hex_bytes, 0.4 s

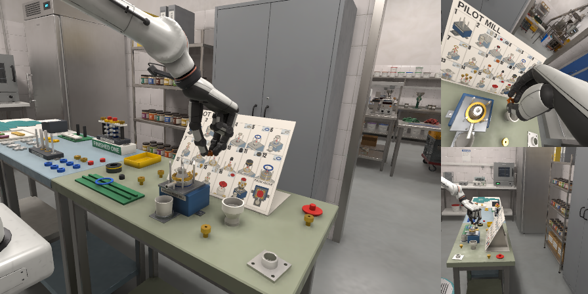R -21 177 679, 2 100 0, 79 -2 61, 12, tips 21 49 176, 34 85 178, 9 79 178, -15 61 79, -31 60 72. Base. Camera 371, 1 25 97, 100 -5 0

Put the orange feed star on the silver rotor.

A5B65280880C8034CEFF2800800800800800800800800800800800800800800800800800800
